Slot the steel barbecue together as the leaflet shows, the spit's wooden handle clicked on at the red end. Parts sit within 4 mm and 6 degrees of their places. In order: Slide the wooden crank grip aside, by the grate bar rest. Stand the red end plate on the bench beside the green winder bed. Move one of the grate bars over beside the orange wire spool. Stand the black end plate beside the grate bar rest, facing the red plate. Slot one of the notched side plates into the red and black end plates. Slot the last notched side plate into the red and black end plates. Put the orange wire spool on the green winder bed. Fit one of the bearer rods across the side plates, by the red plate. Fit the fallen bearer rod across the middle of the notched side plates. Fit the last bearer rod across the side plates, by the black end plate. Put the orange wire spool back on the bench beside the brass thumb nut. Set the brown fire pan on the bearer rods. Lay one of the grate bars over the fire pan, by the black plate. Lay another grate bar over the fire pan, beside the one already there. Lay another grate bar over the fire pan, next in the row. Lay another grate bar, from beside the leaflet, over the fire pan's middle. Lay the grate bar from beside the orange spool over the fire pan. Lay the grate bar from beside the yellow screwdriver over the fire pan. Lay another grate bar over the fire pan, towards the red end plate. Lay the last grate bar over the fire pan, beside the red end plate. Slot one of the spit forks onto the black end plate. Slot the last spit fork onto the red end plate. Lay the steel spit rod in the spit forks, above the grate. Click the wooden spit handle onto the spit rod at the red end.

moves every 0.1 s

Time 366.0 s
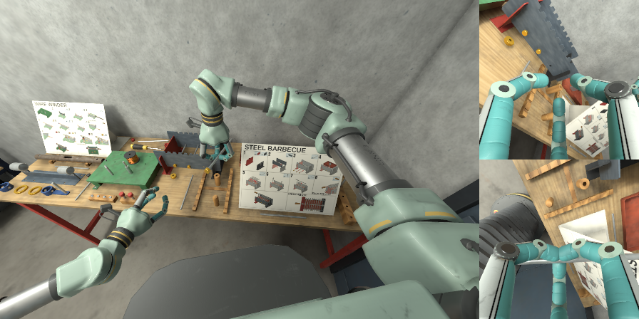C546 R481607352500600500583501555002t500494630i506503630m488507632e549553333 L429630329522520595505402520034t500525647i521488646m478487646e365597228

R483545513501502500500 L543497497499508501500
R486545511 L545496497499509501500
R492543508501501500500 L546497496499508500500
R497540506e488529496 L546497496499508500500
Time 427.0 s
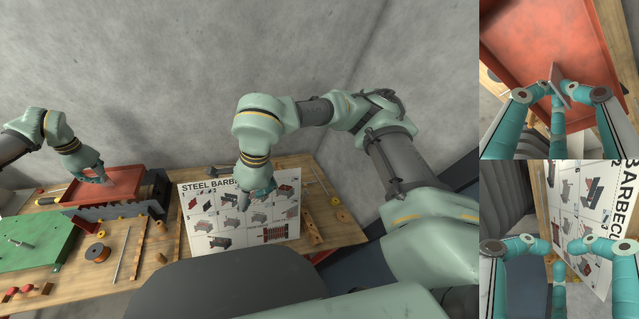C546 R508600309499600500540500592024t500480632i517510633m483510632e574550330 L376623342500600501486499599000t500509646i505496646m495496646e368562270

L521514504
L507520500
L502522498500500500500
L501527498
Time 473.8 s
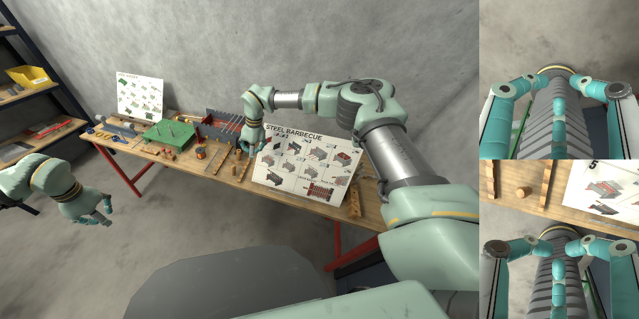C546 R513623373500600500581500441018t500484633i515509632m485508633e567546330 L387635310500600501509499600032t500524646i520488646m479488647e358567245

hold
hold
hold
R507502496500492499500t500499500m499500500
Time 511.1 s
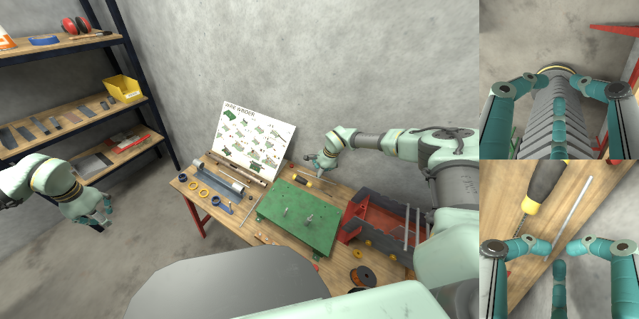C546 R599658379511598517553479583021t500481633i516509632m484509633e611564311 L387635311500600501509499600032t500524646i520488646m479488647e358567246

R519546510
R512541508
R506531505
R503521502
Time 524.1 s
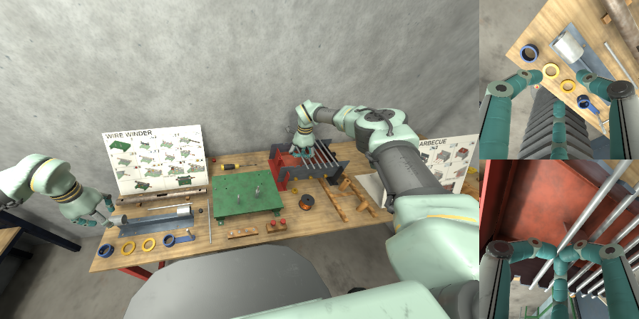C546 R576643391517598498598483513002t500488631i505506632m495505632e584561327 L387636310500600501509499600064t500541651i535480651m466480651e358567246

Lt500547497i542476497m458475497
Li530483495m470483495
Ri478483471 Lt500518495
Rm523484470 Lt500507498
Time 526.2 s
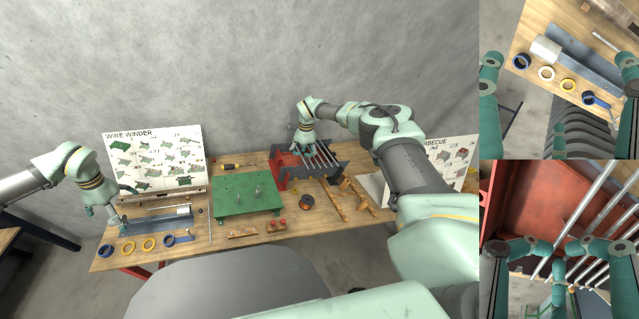C546 R576638390517598498598483512018t500484633i515508633m485508632e585558327 L394637320494600492539510592142t500582647i571459647m429459647e364568263

R501485498 L527502533491532505500
L526502531491531505500
L523502526492527504500
R500498498 L518502520494521504500
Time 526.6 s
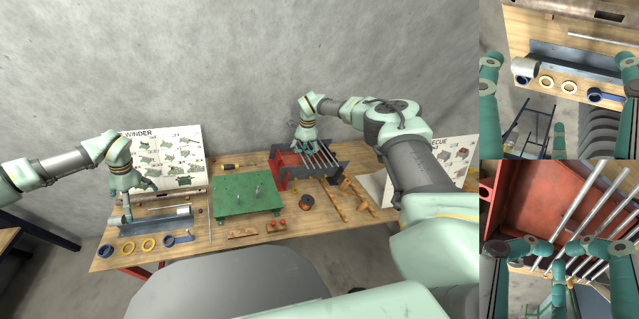C546 R576635390517598498598483512018t500484633i515508633m485508632e585555326 L403638331484597485568522570142t500582647i571459647m429459647e375566281

L511500512497513502500
hold
hold
hold
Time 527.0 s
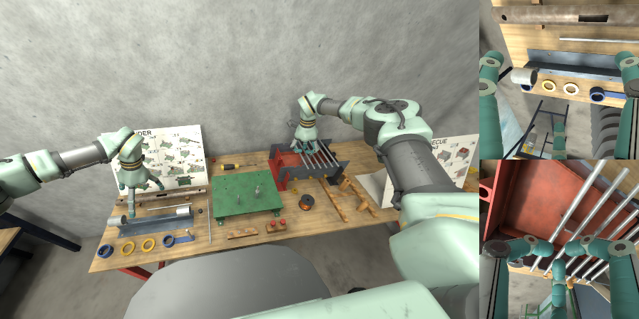C546 R576635390517598497598483512018t500484633i515508633m485508632e585555326 L405638334480597484575526560142t500582647i571459647m429459647e379565285

hold
hold
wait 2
R499499498
L500499498
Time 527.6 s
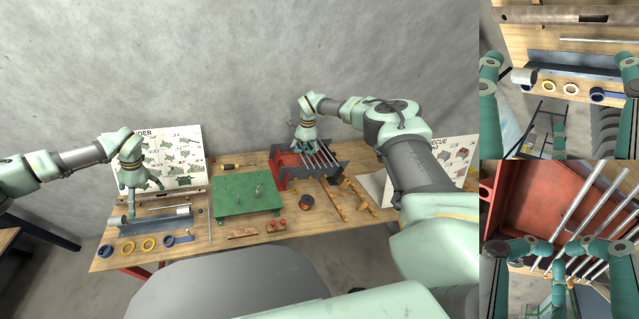C546 R576635390517598497598483512018t500484633i515508633m485508632e585555326 L405638334480597484575525561142t500582647i571459647m429459647e379565285

hold
hold
hold
L500509499
L499521499
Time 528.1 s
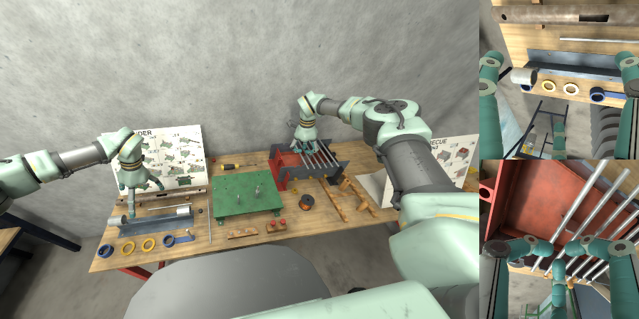C546 R576635390517598498598483512018t500484633i515508633m485508632e585555326 L405639334480597484575525561142t500582647i571459647m429459647e379565285

L499535499
L499542499
L499544499500500500500
L500542499
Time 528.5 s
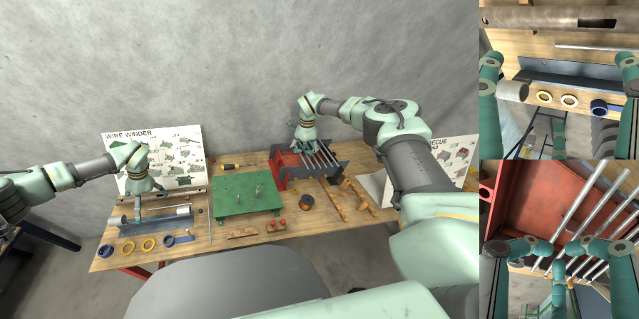C546 R576635390517598498598483512018t500484633i515508633m485508632e585555326 L405653334480597484575526561142t500582647i571459647m429459647e382574286

L500539499
L501536499500500500500
L500527498
L500518498
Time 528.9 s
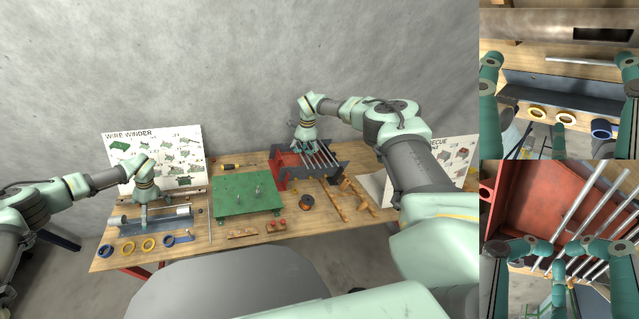C546 R576635390517598498598483512018t500484633i515508633m485508632e585555326 L405666334480597483575526561142t500582647i571459647m429459647e385582286

L500508496
R500498497 L501503494
L501499491
L502499490
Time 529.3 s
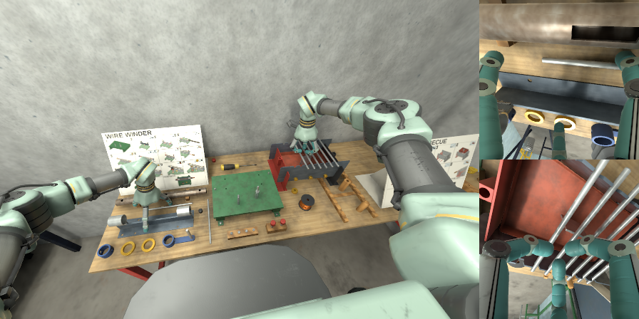C546 R576635390517598498598483512018t500484633i515508633m485508632e585555326 L405669333480597484575525561142t500582646i571459647m429459647e385583285

L501499490
L501499492
L500499494
L501499495t500499500
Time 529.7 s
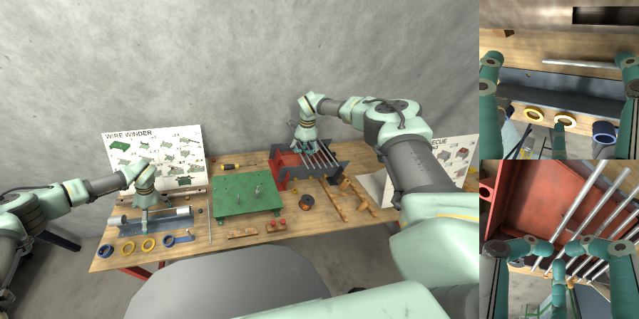C546 R576635390517598498598483512018t500484633i515508633m485508632e585555326 L406669330480597484575526561142t500582646i571459647m429459647e383583284

hold
hold
hold
Lt500499501
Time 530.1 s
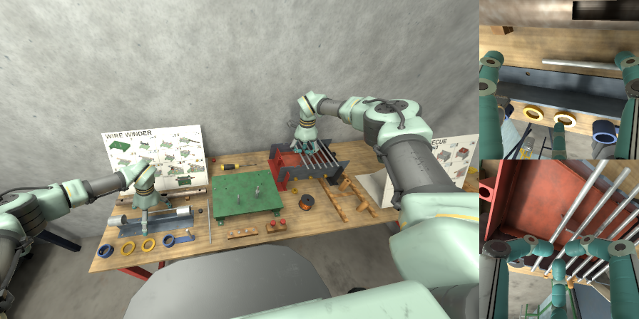C546 R576635390517598498598483512018t500484633i515508633m485508632e585555326 L406669330480597484575526561142t500582646i571459647m429459647e383583284

hold
hold
hold
R491497491500503500500t500498500i501501500m499501500 L499493500t500494500i495503500m505503500
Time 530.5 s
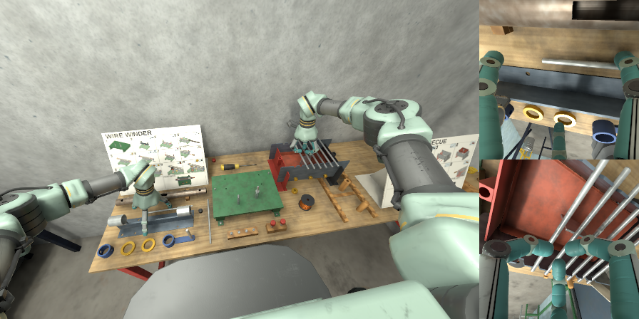C546 R576635390517598498598483512018t500484633i515508633m485508632e585555326 L406669330480597484575525561142t500582647i571459647m429459647e383583284

R480496483500506501500 L499486500t500488500i490506500m510506500
R466494472501509501500 L499473501i491505499m509505499
R458492465501511502500 L501463500t500491499i492504499m508504499
R453492460501513502500 L504455504501500498500t500494499i492505499m509505499
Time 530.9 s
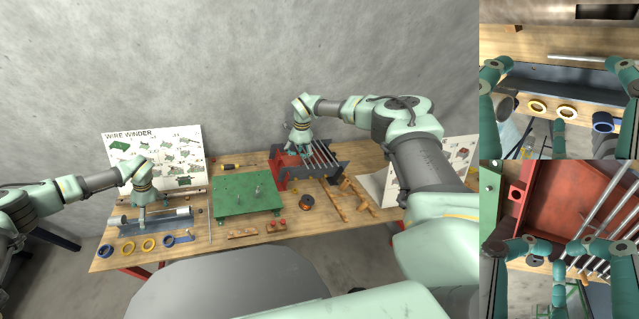C546 R566634383516599497599484503020t500482633i515509633m484509632e588552325 L406661330480597484575526561123t500569647i560465647m440466647e381578284

R451492459500513503500 L509455509502499495500t500495500i491505500m510506500
R451493460500514503500 L518462520503499490500t500495500i490506500m510506500
R451494461500514503500 L526470529504498486500t500493500i490506500m511506500
R451496461501514503500 L528478530504498485500t500492500i490506500m510506500
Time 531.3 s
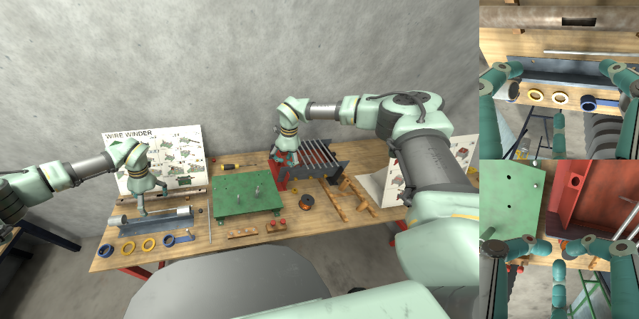C546 R549632369512599495598487487020t500482633i515509633m484509632e589550325 L411648336490599487577516562100t500562647i549472647m452472647e381572286

R451498461501513502500 L524483525503498487500t500492500i490506500m510506500e512504511
R451501460501513502500 L514490514502499492500t500492500i490506497m510506495e509505508
R450503460501513502500 Lt500492500i490506493m510506491
R450505460501514502500 L501498500t500492500i490506489m511506487
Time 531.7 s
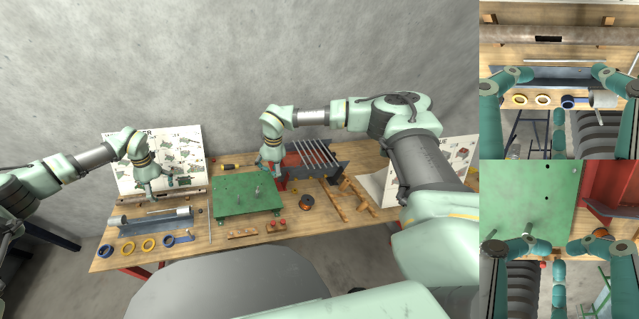C546 R531632356509599495595489471020t500482633i515509633m484509632e585551326 L418644343502599489577506564073t500552647i536479644m465480642e383573288

R449506461502514502500 Lt500489497i489506489m510506491
R450507462502514502500 Lt500488492i490505492m510506494
R451508462502513503500 Lt500488489i491505496m509505498
R451508462501513503500 Lt500488489i492505499m510506499
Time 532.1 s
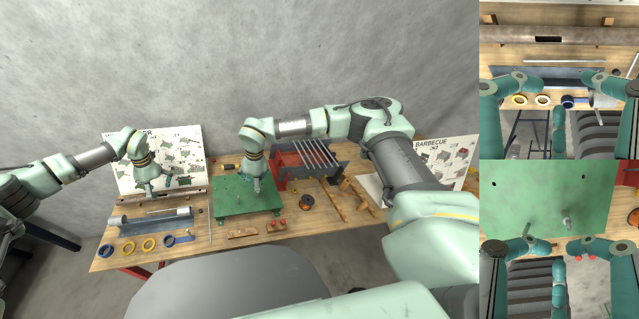C546 R513635343507600496589492456020t500482633i515509633m484509632e575555330 L418644343502599489577505564045t500537639i524486633m477487633e384573288

R451508462501513502500 Lt500490493i491505500m505503500
R451508462501513502500 Lt500492497i496503500m505502500
R451508462502513502500 Lt500494499i495503500m503502500
R451509462502514502500 Lt500495500
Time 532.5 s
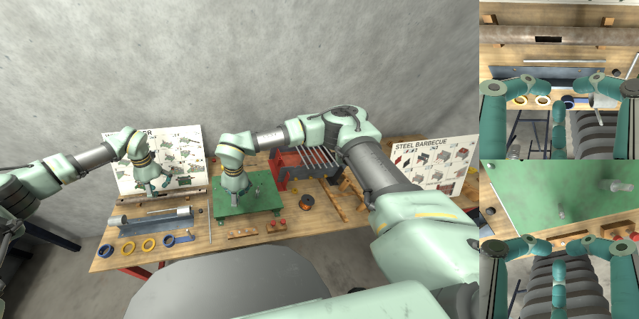C546 R495638330504600497582495442020t500482633i515509633m484509632e561562332 L418644343502599489577505564027t500526633i517491633m484490633e384573288

R451508462502514502500 Lt500496500i498501500
R451508462502513502500 Lt500494500
R453508462502513502500 Lt500494500
R459507467502511502500 Lt500499500i499500500m501500500
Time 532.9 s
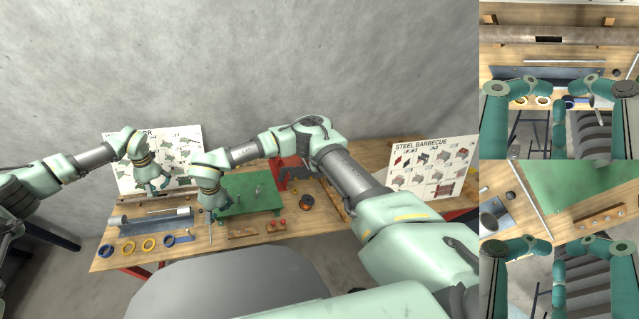C546 R478641317502600499571498430020t500482633i515509633m484509632e544568331 L418644343502599489577505564020t500520633i515492633m485492633e384573288

R468505474501509502500 Lt500498498i496502497m505502497
R482502485 Lt500498500i500500499m501500500
Li501500500m499500500
Lt500499501
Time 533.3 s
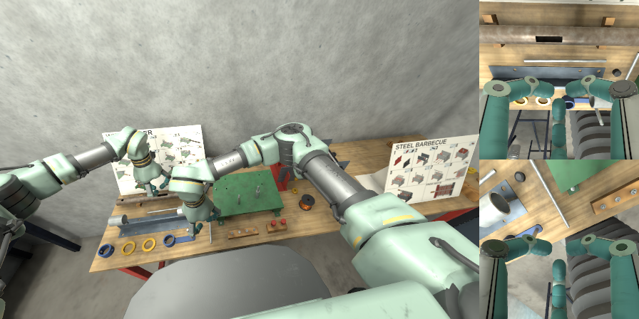C546 R469643310500600500565500424020t500482633i515509633m484509633e536571329 L418644343502599489577505564016t500517632i514492632m487492632e384573288

hold
hold
hold
hold
